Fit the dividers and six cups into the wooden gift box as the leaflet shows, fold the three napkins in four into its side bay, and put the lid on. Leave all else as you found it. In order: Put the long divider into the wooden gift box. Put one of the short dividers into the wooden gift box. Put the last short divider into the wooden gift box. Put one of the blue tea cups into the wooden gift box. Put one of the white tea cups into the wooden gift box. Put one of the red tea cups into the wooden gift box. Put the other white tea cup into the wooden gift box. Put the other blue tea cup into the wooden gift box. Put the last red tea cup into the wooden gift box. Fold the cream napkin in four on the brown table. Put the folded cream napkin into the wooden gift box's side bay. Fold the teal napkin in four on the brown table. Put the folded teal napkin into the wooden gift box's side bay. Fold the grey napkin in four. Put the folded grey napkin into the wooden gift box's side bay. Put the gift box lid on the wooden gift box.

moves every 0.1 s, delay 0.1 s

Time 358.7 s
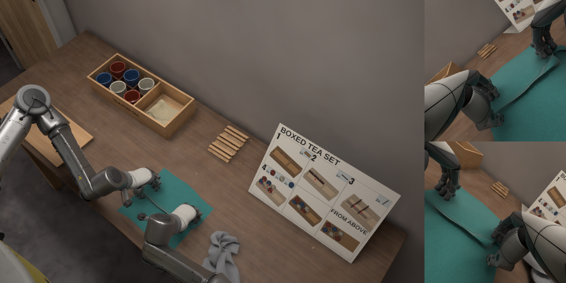C556 R464820378500600501560499580038t514524634i525579635m507578635r489579631e505751290 L431821409501600501427501432039t514477634i525422635m506422635r489421631e347735443

Rt500499500m499500500r500498500 Lt500500501i499500500m501500500r500502500
Rt500506500i500497500m500497500r500495500 Lt500494499i500504499m500502499r500506500
Rt501512498i500495499m500496499 Lt501488498i500508499m500504499
Rt501516497i499493499m500496499 Lt501485497i500508499m499504499
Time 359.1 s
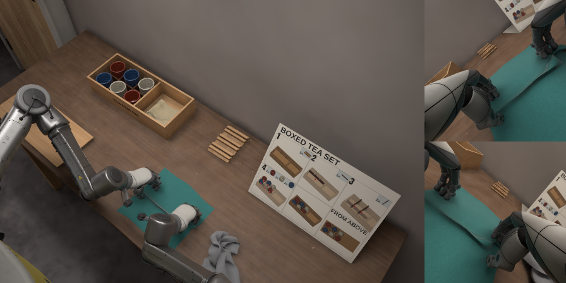C556 R464821378500600501560499580029t515530633i525575635m506576635r489574631e505751290 L430821409500600501427501432029t515471633i525427634m507425634r489427631e347735443

Rt501512498i499494499m500496499r500497500 Lt501488497i499506499m500504499r500502500
Rt499503500i500497500 Lt500495499m500503500r500503500
Rt499498501i500499500r500497500 Lt499502501i500501501r500503500
Rt499496501r500497500 Lt498505502i500499501r500503500
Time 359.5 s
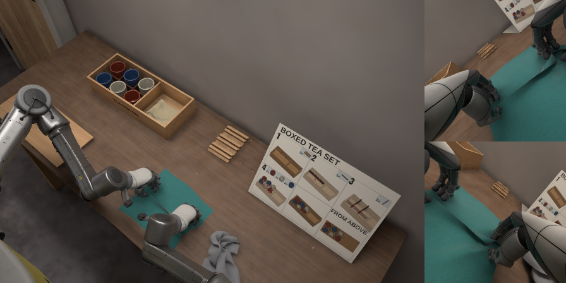C556 R464821378500600501560499580020t516537632i524572635m506573634r489572631e505751290 L431821409501600501427501432018t516463632i524430634m506428634r489430631e347735443

Rt499496501i500501500m501499501r500497500 Lm500501501r500503500
Rt499496501 Lt499503501
Rt499496501i500501501m500500501 Lr500502500
Lt499502501
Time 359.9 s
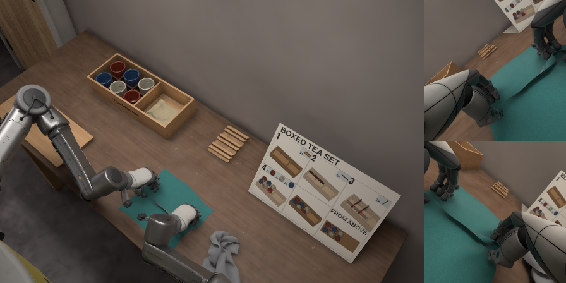C556 R464821378500600501560499580022t516534633i524573635m507572635r489569631e505751290 L431821409501600501427501432021t516467633i524430635m506429635r489433631e347735443

Lr500501500
Rr500499500 Lt499503501
Lm500501500r500501500
hold
Rt499497501r500502500 Li501499501m500500501r500497500
Rr500503500 Lt500502501i501498501r500495500
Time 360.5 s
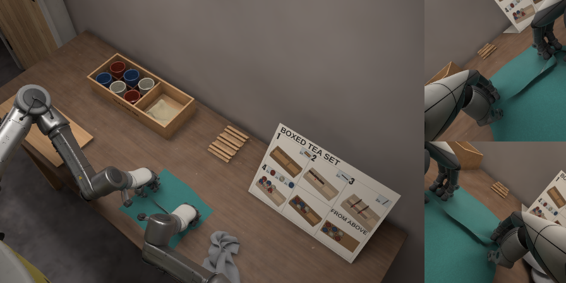C556 R464821378500600501560499580024t516533633i524573635m506572635r489568631e505751290 L431821409501600501427501432021t516467633i524429635m506429635r489433631e347735443

Rt500503500i500497500m500499500r500499500 Lt499503501i501500501r500495500
R499501499500501499500t500509498i500494499m500497499 Lt500501500i500502500m500501500r500499500
Rt501512497i500492498m500496499 L499501500501500500500t500496499i500503499m500502499r500504500
R499501499501500500500t501511497i500493498m500496499r500498500 Lt501491498i499505499m500504499r500506500e503499499
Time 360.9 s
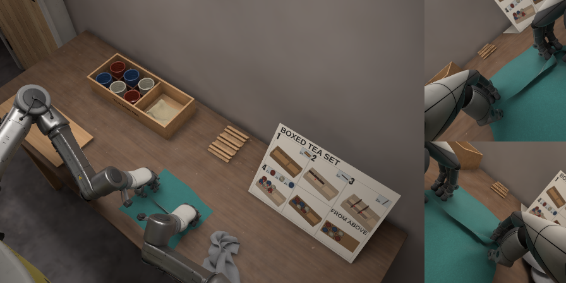C556 R464821378501600501561498579012t517540632i524568634m506570634r489567631e505751290 L431820409501600501427502432021t516467634i525431635m506430635r489431631e347735443

Rt500506498m500497499r500498500 Lt501486496i499507498m500504498
Rt499503500i500497500m500497500r500498500 L499501499500500499500t501488497m500503499
Rt499502500r500498500 Lt500493498i500504499m500502500r500502500
R499499500500500499500t499502500i500498500m500498500r500498500 Lt499497499
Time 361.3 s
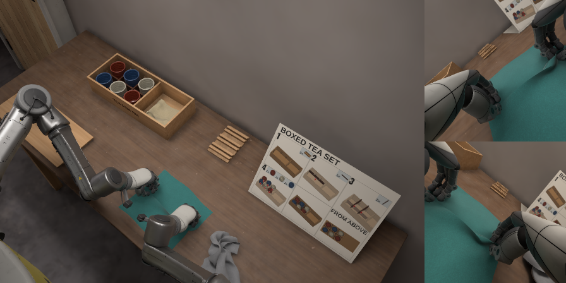C556 R464821378501600502561498580003t518546631i524563634m506566634r489565631e505752290 L430821409502600501427502432002t518454631i524437633m506435634r489435631e347735443

Rt499503499i499497499m500497500r500497500 Lt499498500i500502500m500502500r500502500
Rt499504499 L499500499501500499500t499498500i500502500m500502500
R499500499501500500500t499504499i500497499r500498500 Lt499498500r500502500
R499500499501500499500t499504499m500498500 Lt499498500i500502500m500502500r500502500
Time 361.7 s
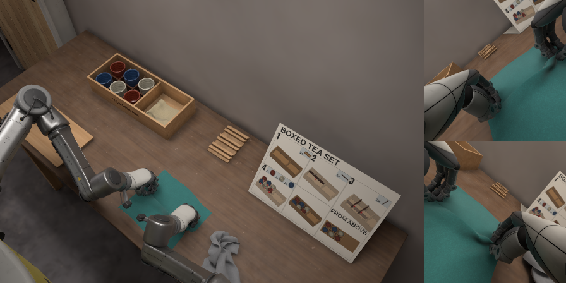C556 R464821378502600503561497580000t518547631i524562634m506564634r489562631e505752290 L430821409502600502427503432000t518452631i524439634m506437634r489437631e347736443

R499500499501500499500t499504499i500496500r500499500 Lt499497499m500502500r500502500
Rt499504499r500499500 L499500500501500499500t499497499i500503499m500502500r500502500
R500500499501500499500t499505499i499495499m500498500r500498500 Lt499497499m500502500r500502500
Rt500506498i499495498m500497499 L499500499501500499500t499497499
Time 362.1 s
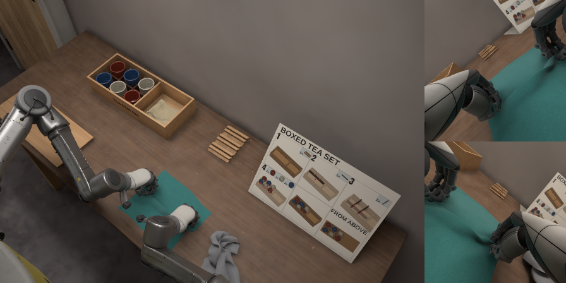C556 R464821378503600504560495580000t518546632i524562635m506563635r489560632e505753289 L430821409503600503427505432000t519451631i525440634m506439634r489440631e347736443

Rt500506498r500498500 Lt499497499i499503499
Rt500506498i499494498m500497499 Lt499497499m500501500
Rt500506498 Lt499497499
Rt500506498 Lt499497499
Rt500506498m500497499 Lt499497499r500501500
Rt500506498 Lt499496499i500504499
Rt500506498 Lt499497499
Rt500507498 Lt499496499m500501500
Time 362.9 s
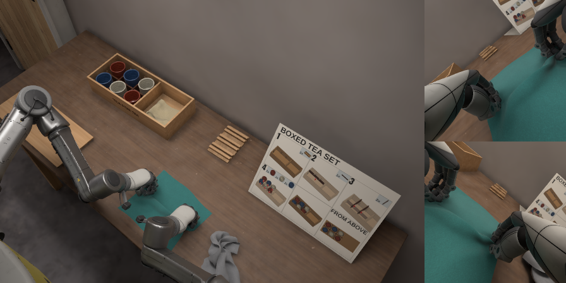C556 R464821378503600504560495580000t518546632i524562635m507562635r489559632e505753289 L430821409504600504427505432000t519451631i525440634m506441634r489442631e347736443

Rt500507498 Lt499496499
R499500499t500507497r500499500 Lt499496499
Rt500507497 Lt499496498i499504499m500501500r500501500
Rt500507497 L500499500t499499499i499502499m500499500r500499500
Rt500507498m500497499 L500497500t499505502i500500501m500498501r500497500
Rt500507498 L499495500t498513503i500494501m500493501r500491500
Rt500507498 L499493499t498510502i501497501m500496501r500495500
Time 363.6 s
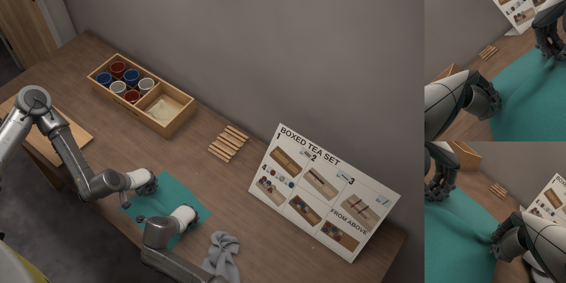C556 R464821378503600504560495580000t518546632i524562635m507562635r489559632e505753289 L430820409504600504427505432006t517459634i524437635m506437635r489436631e347736443

Rt500507497i500493498 L499492499t498510502i500494501m500495501r500494500
Rt500507497 L500492499t499508500i500493500m500493500r500493500
Rt500507497 L500492499t498510500i500490500m500490500r500490500
Rt500507498 L499492499t498510500i500489500m500489500r500490500
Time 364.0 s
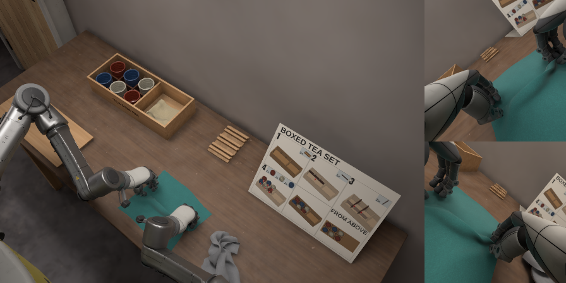C556 R464821378503600504560495579000t518546632i525562635m507562635r489559632e505753289 L430816409504600504427505432027t515471634i525428635m506427635r489427631e346734443

Rt500507498 L498493499t498511500i500489500m500489500r500490500
Rt500507498 L498494498499499501500t498511500i500489500m500490500r500489500
Rt500508497m500496499r500499500 L498495497t498511500i500490500m500490500r500489500
Rt500508497 L498497496499499502500t498511500i500490500m500490500r500489500e504492499
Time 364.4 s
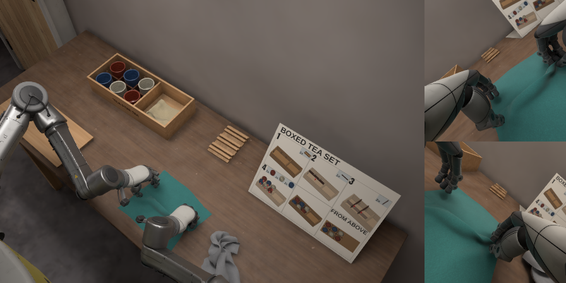C556 R464821378503600504560495579000t518546632i525562635m507562635r489558632e505753289 L430814408503600503427504431054t513484634i525414635m507414635r489413631e346732443

Rt500508497 L498498497499499502500i500493500
Rt500508497 L498498497499499501500m500496500
Rt500508497r500499499
Rt500508497
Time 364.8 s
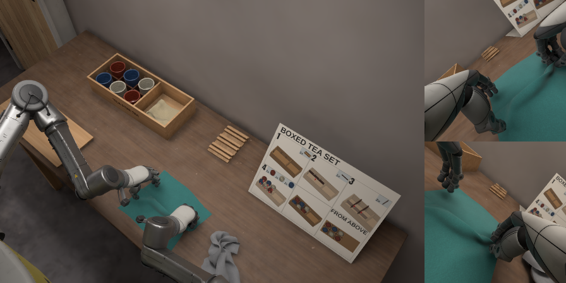C556 R464821378503600504560495580000t518546632i525562635m507562635r489558631e505753289 L429814407501600502428502430065t512490634i525409635m507409635r489408631e347730442

Rt500508497i498493498
Rt500508497
Rt500508497
Rt500508497i499492497
Rt500508497
Rt500509497
Rt500509497
Rt500509497
Rt500509497
Rt500509497
Rt500509497r500499500
Rt500509497
Rt500509497 Lt500499500i500501500m500501500r500501500
Rt500509497 L499500500t501496500i500505500m500504500r500505500
Rt500509497 L499502500t501492500m500505500
Rt500509497 L500504499t501496500i500505500m500505500r500505500
Rt500509497 L500505499t501496500i500505500m500505500r500505500
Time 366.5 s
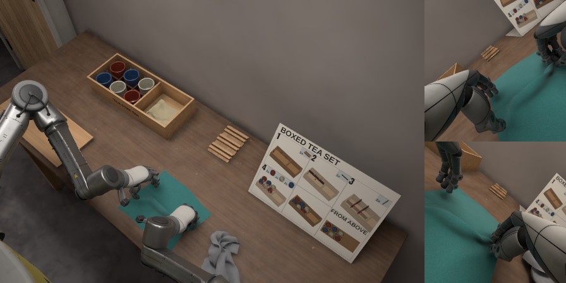C556 R464821378503600504560495580000t518546633i524562635m507561635r489557631e505753289 L429815407501600502428502430054t513484634i525414635m507413635r489413631e347731442

Rt500509496m499496498 L499505500t501497500i500505500m500505500r500505500
Rt500509496 L499505500t500501500i501500500m500500501
Rt500509497 L499506499t500496499i500502500m500501500
Rt500509497 L499506499t500499500i500501500
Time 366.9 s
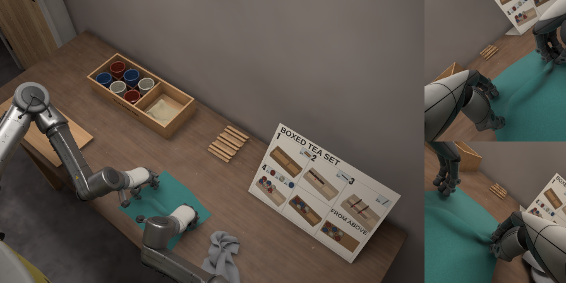C556 R464821378503600504560495580000t518546633i524562635m506561635r489557631e505753289 L429817408501600502428502431050t513483634i525417635m507416636r489417631e348733443

Rt500509497 L499504500t500498500
Rt500509497 L500503500t500494499i500504499m500503499
Rt500509497 L500503499t500499500i499500500m500501500
Rt500509497 L499503499t500501500i500499500
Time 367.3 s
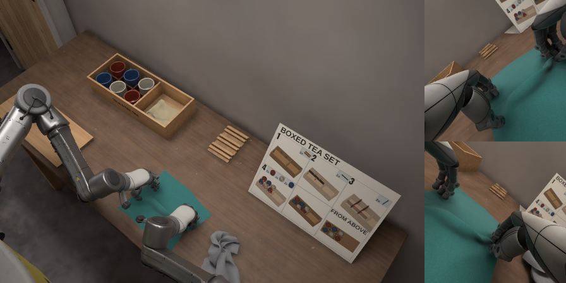C556 R464821378503600504560495580000t518546633i524562635m506561635r489557631e505753289 L429820407501600502428502430041t514477634i525420635m506419635r489418631e348735443

Rt500509497
Rt500509497 L499500500t500502500i500498500m500499500r500499500
Rt500509497 Lt499503500i500498500m500498500r500498500
Rt500509497 Li500499500r500499500
Rt500509497 Lt499505500i500497500m500496500r500497500
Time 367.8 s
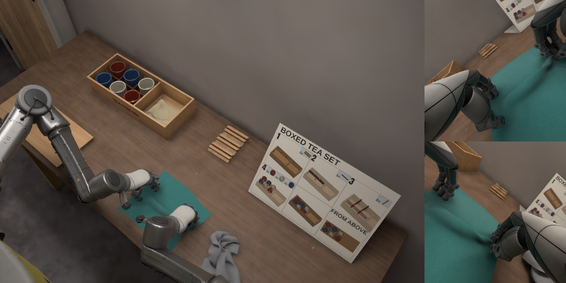C556 R464821378503600504560495580000t518546633i524562635m506561635r489557631e505753289 L429820408501600502428502430048t513481634i525417635m507417635r489416631e348735443

Rt500509497 Lt499505500m500497500
Rt500509497 L500500499
Rt500509497 Lt499503500r500499500
Rt500509497 L499500499t499504500i500497500m500498500r500497500
Rt500509497
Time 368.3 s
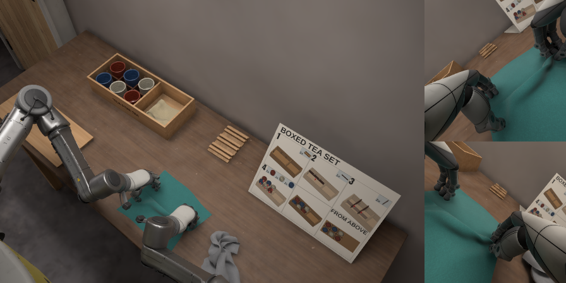C556 R464821378503600504560495580000t518546633i525562635m506561635r489557631e505753289 L429820407501600501428502430057t513486634i525413635m507413635r489412631e348735443

Rt500509497 Lt499504500
Rt500509497 Lm500499500
Rt500509497 Lt499504500i500498500m500498500r500498500
Rt500509497 L499500500500500500500i500499500r500499500
Rt500509497 Lt499506500i500496500m500496500r500496500
Rt500509496
Rt500509496 L500500499500500500500
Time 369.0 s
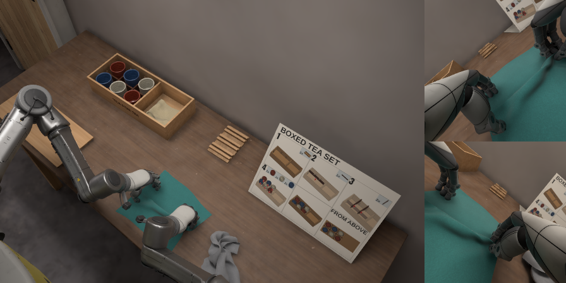C556 R464821378503600504560495580000t518546633i525562635m506561635r489557631e505753289 L429821408501600501428501430066t512492634i525409635m507409635r489408631e348735443

Rt500509497 Lt500503500m500498500r500498500
Rt500509497 Lt499503500i500498500m500497500r500498500
Rt500509497 Lt500501500m500496500
Rt500509497 L499499500t500502500i500496500m500494500r500497500
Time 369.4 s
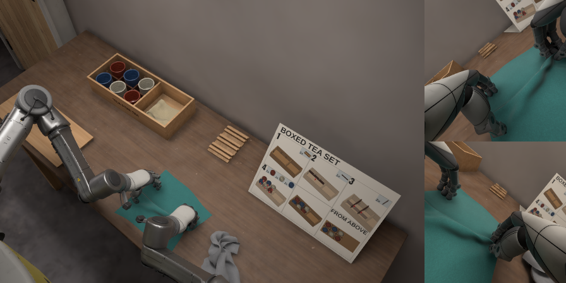C556 R464821378503600504560495580000t518546633i524562635m506561635r489557631e505753289 L429821407501600501428501430073t511495634i525406635m507406635r489406631e348735443

Rt500509497 Lt500501500i500498500
Rt500509497 Lt500503500i500496500m500495500r500496500
Rt500509497 Lt500501500m500498500
Rt500509497 Lm500500501
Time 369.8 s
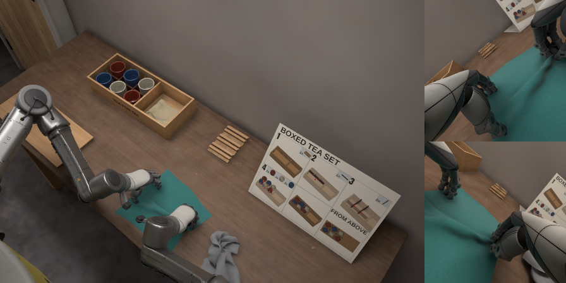C556 R464821378503600504560495580000t518546633i525562635m506561635r489557631e505753289 L429821408501600501428501430079t511497634i525403635m507400635r489402631e348735443

Rt500509497 Lm500501500
Rt500509497
Rt500509497
Rt500509497
Rt500509496
Rt500509496
Rt500509497
Rt500509497
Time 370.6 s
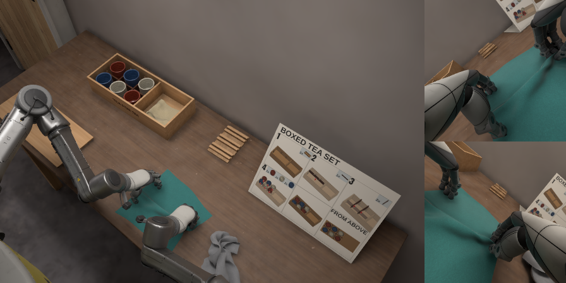C556 R464821378503600504560495580000t518546633i524562635m506561635r489557631e505753289 L429820408501600501428501430078t511496634i525402635m507402635r489402631e348735443

Rt500509497 Lt500498500i500501500m500502500r500501500
Rt500509497 Lt500495500i500504500r500505500
Rt500509497 Lt500490500i500507500m500503500r500506500
Rt500509497 Lt501484500i500510500m500505500r500506500
Rt500509497 Lt501485499i500509500m500506500r500505500
Rt500509497 Lt499504500i500498500m500501500r500499500
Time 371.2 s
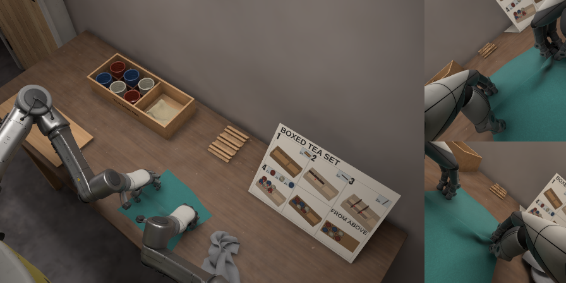C556 R464821378503600504560495580000t518546633i525562635m506561635r489557631e505753289 L429820408501600501428501430054t513481634i525413635m507408635r489409631e348735443

Rt500509497 Lt498511500i500494500m500499500
Rt500509497
Rt500509497 Lt499507499
Rt500509497 Lt500502500
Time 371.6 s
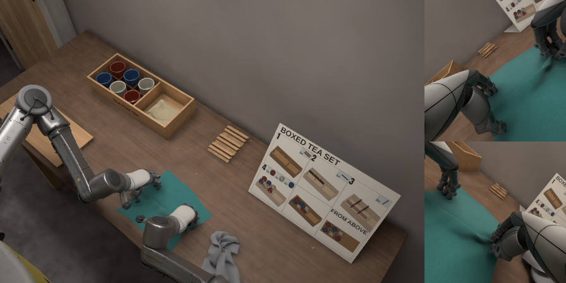C556 R464821378503600504560495580000t518546633i525562635m506561635r489557631e505753289 L429820408501600501428501430070t511493634i525406635m507406635r489406631e348735443

R499499499t500509496 Lt500499500
Rt500509496
Rt500509496
Rt500509497 Lt500498500
Rt500509497
Rt500509497 Lt500498500i500502500m500502500r500501500
Rt500509497 L499500499t500495500i500503500m500501500r500504500
Rt500509497 L499501499t500490500i500506500m500503500r500506500
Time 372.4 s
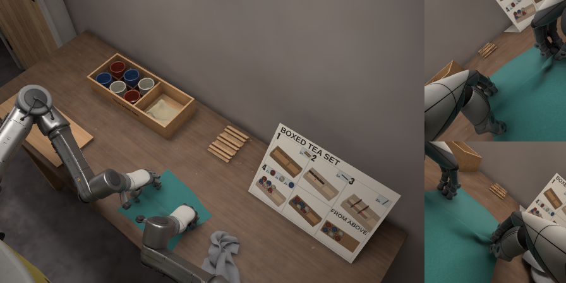C556 R464821378503600504560495579000t518546633i524562635m506561635r489557631e505753289 L429820407501600501428501430066t512490634i525409635m507407635r489409631e348735443

Rt500509497 Lt501484499i500509500m500504500r500506500
Rt500509497 Lt501484499i500508500m500505500r500505500
R500500500t500509497 Lt501487499i499508500m500506500r500505500
Rt500509497 Lt500494500m500506500r500505500
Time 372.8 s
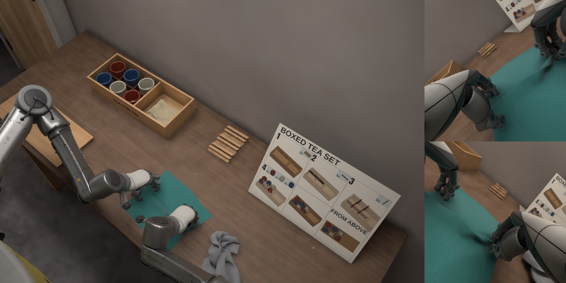C556 R464821378503600504560495580000t518546633i524562635m506561635r489557631e505753289 L429821407501600501428501430044t514475633i525418635m507413635r489415631e348735443

Rt500509497 Lt499500500i500502500m500503500r500502500
Rt500509497 Lt498508501i501496500m500499500r500498500
Rt500509496 Lt498511501i501493500m500497500r500495500
Rt500509496 Lt498512501
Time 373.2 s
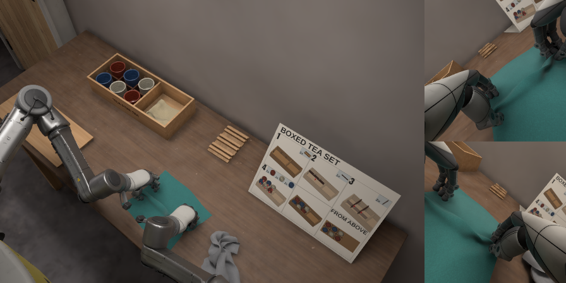C556 R464821378503600504560495579000t518546633i524562635m506561635r489557631e505753289 L429820407501600501428501430046t514478634i525416635m507414635r489415631e348735443

Rt500509497 Lt498510500
Rt500509497 Lt499509500
Rt500509497
Rt500509496 Lt500501500i500501500m500501500r500502500
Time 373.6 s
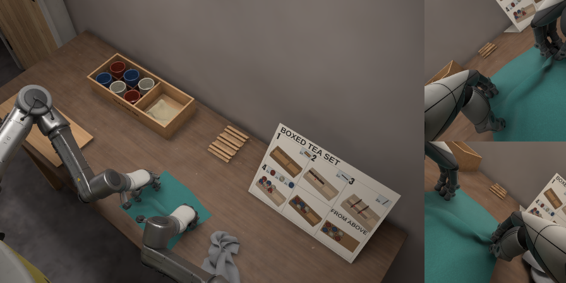C556 R464821378503600504560495579000t518546633i524562635m506561635r489557631e505753289 L429820407501600501428501430058t512487634i525413635m507413635r489413631e348735443

Rt500509496 Lt500495500i500502500r500504500
Rt500509497 Lt501488500i499505500m500502500r500506500
Rt500510497 Lt501483498i499508499m500504499r500504500
Rt500510497 Lt501484498i499507499r500503500
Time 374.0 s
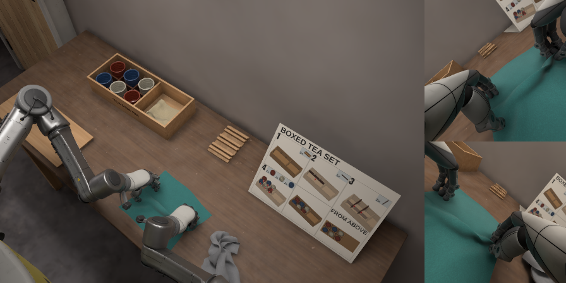C556 R464821378503600504560495579000t518546633i524562635m506561635r489557631e505753289 L429821407500600501428501430040t514475633i524420635m507416634r489418631e348735443

Rt500510496 Lt499504500i501498500m500501500r500498500
Rt500509496 Lt498511502i501495501
Rt500509496 Lt498514502i501494501
Rt500510497 Lt498511501i500498501m500500501
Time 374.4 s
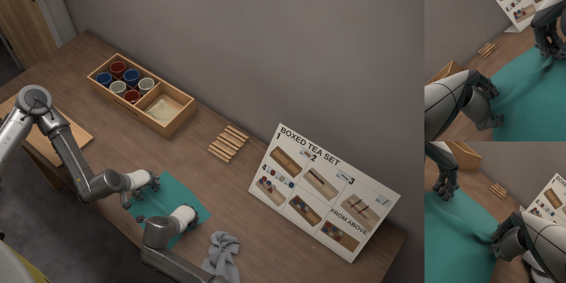C556 R464821378503600504560495579000t518545633i524561635m506561635r489557631e505753289 L429820407501600501428501430047t514480634i525416635m507416635r489416631e348735443

Rt500510497 Lt499509500
Rt500510497 L499499500i500501500
Rt500509496
Rt500509496 Lt500498500
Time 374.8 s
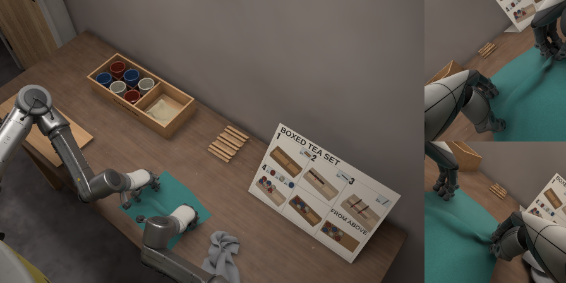C556 R464821378503600504560495580000t518546633i524561635m506561635r489557631e505753289 L429820408501600501428501430055t512488634i525416636m507416636r489416631e348735443

Rt500509496 Lt501495500
Rt500510497 Lt501495500
Rt500510497
Rt500510497 L499500499t500498500
Rt500510496 L499501499
Rt500509496 L499502499499500500500
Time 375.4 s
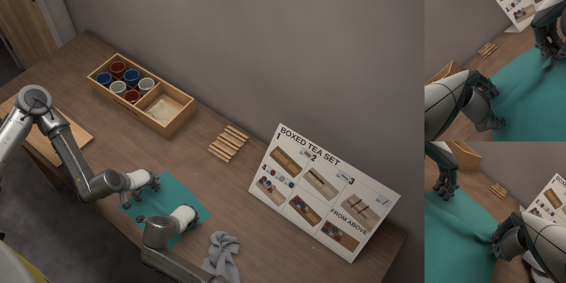C556 R464821378503600504560495579000t518546633i524562635m506561635r489557631e505753289 L429820407501600501428501430050t513483634i525416636m507416636r489416631e348735443

Rt500509496 Li500501500m500501500r500502500
Rt500510497 L499502499t500494499i500504499m500502499r500505500
Rt500510497 Lt501489499i499507499m500504499r500506500
Rt500510497 Lt501485498i499508499m500505499
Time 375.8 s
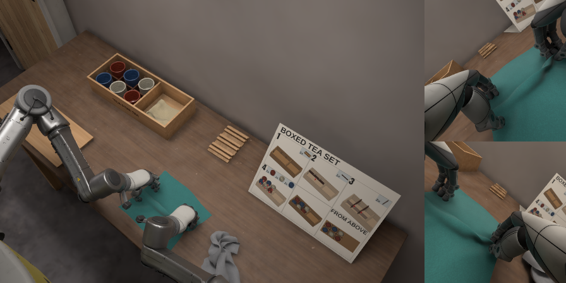C556 R464821378503600504560495580000t518546633i524561635m506561635r489557631e505753289 L429821407501600500428501431043t514479633i525420635m506418635r489421631e348735443

Rt500509496 Lt501487498i499507499r500503500
Rt500509496 Lt500491499i500506500m500504500r500504500
Rt500509496 Lt499496500i500505500m500504500r500505500
Rt500510497 Lt499500500i500502500r500505500
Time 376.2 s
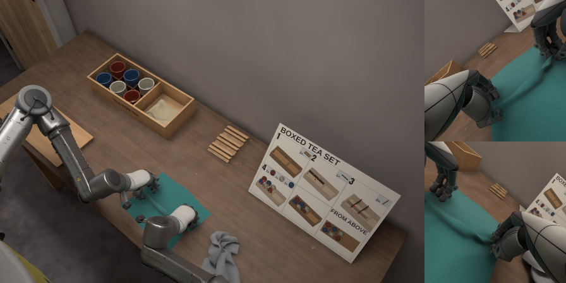C556 R464821378503600504560495579000t518545633i524561635m506561635r489557631e505753289 L429821407501600500428501431024t516466632i524428635m506424634r489426631e348736443

Rt500510497 Lt499502500i500501500m500503500r500505500
Rt500510497 Lt499503501m500502501
Rt500510496 Lt499504502i500500501
Rt500509496 Lr500501500
Rt500509496 Lm500501500r500502500
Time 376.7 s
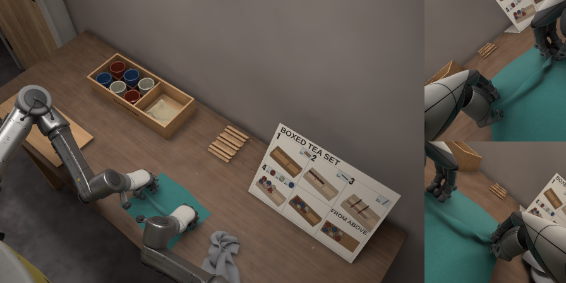C556 R464821378503600504560495579000t518545633i524561635m506561635r489557631e505753289 L429821407501600500428501431024t516468634i524429635m506427635r489431631e348736443

Rt500510497 Lt500498500i500503500m500503500
Rt500510497 L499502499501500500500t500498500r500502500
Rt500510497 Lt500494499i500505499m500504500r500502500
Rt500510496 Lt500491497i500506498m500504499r500502500
Rt500509496 L499502500500500499500t501489497i500506498m500504499r500502500
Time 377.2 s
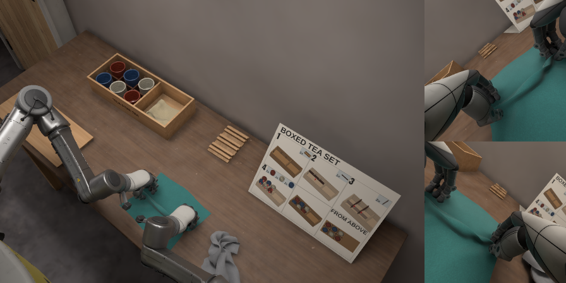C556 R464821378503600504560495579000t518546633i524562635m506561635r489557631e505753289 L429821407501600501428502431017t516465633i524433635m506430635r489433631e348736443

Rt500509496 Lt500492498i500504499m500504499r500502500
Rt500510497m500496499 L498500499t499496499
Rt500510497 L498500499501500500500t499497500i500502500m500502500r500502500
Rt500510497 L499500499t499498500i500502500m500502500
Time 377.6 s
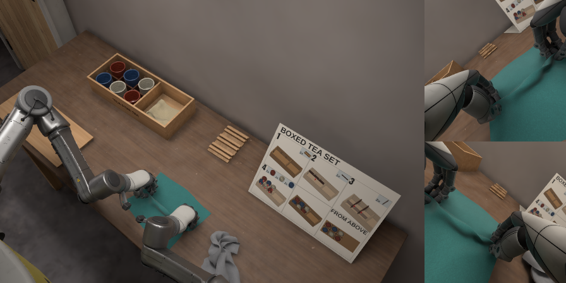C556 R464821378503600504560495580000t518546633i524561635m506561635r489557631e505753289 L429821407502600502428502431004t518456631i524438633m506434634r489436631e348736443

Rt501510496i499492498r500499500 Lt499497500i500502500m500502500r500502500
Rt501510496 L499500499500500499500t499497499i500503500m500503500r500502500
Rt501510496 Lt499496499r500502500
Rt501510496m500496498 L499500500501500499500t499496499i499504499m500502500r500502500
